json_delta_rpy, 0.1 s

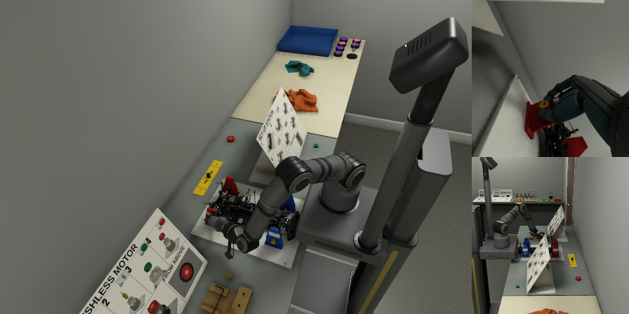R 500 220 48, 51 -48 -71, 81 0 58, 7, tips 11 26 104, 18 54 106, 6 37 54. Base. Camera 74 822 1066, 32 -66 -68, -92 -39 -6

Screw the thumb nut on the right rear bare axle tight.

{"arm": {"position": {"x": 0.2, "y": -0.6, "z": 0.3}, "rotation": {"roll": 0.0, "pitch": 8.5, "yaw": -0.1}, "grip": 0.11, "index": {"index_x": 1.0, "index_y": 1.0, "index_z": 0.3}}}
